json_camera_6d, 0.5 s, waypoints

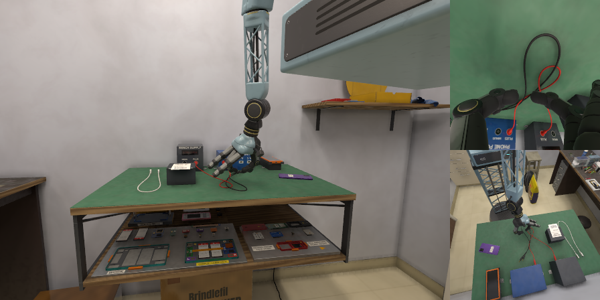R 61 94 871, -22 89 40, -89 -2 -45, 20, tips 0 -23 158, 30 125 157, 0 20 160, -30 125 157. Camera 1076, 1 -99 -12
{"arm": {"position": [0.061, 0.094, 0.871], "rotation": [0.387, 0.456, -0.801, -0.895, -0.024, -0.446], "gripper": 0.020, "thumb": [0.000, -0.023, 0.158], "index": [0.030, 0.125, 0.157], "middle": [0.000, 0.020, 0.160], "ring": [-0.030, 0.125, 0.157]}}

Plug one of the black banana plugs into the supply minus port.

{"arm": {"position": [0.039, 0.136, 0.906], "rotation": [0.431, 0.419, -0.799, -0.876, -0.017, -0.482], "gripper": 0.020, "thumb": [0.000, -0.023, 0.158], "index": [0.030, 0.125, 0.157], "middle": [0.000, 0.020, 0.160], "ring": [-0.030, 0.125, 0.157]}}
